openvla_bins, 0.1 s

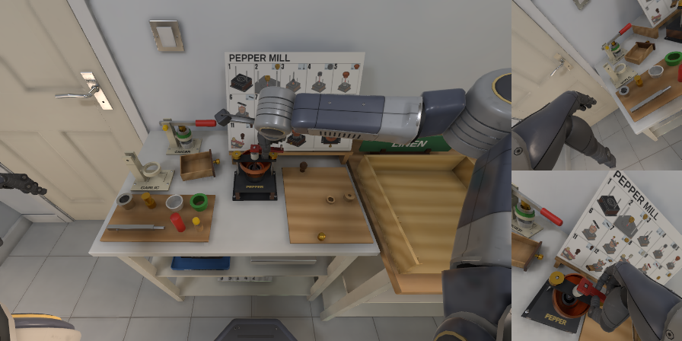R 28 -54 600, -1 64 77, 9 -76 64, 3, tips 18 33 106, 19 58 108, 6 45 63, -10 43 56, -22 42 51. L -477 87 430, 0 66 75, 0 75 -66, 96, tips 15 12 123, 21 -106 124, 4 -106 125, -13 -107 122, -28 -104 102. Base. Head 0 49. Camera 579, 0 -66 -75

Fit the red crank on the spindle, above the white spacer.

128 128 129 128 123 125 0 128 128 128 128 128 128 128 128 128 128 128 128 128 128 128 128 128 128 128 128 128 255 128 128 128 128 128 128 128 128 128 128 128 128 128 128 128 128 128 128 128 128
